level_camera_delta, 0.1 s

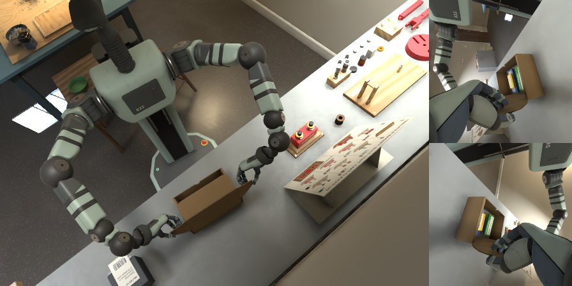R -290 1004 195, 56 81 -16, 27 1 96, 13, tips 12 20 105, 18 44 106, 3 48 105, -10 55 102. L -25 1002 357, -9 81 -58, 98 -1 -17, 17, tips 12 -19 105, 17 -48 106, 4 -51 105, -11 -55 102. Base. Camera 1170, -13 88 46, 99 15 0

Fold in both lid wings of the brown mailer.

R498500504500505500496t500504500i500499500m500500499r500501500 L498500503500495500495t500499500i500506500m500505500r500501500 B500500500
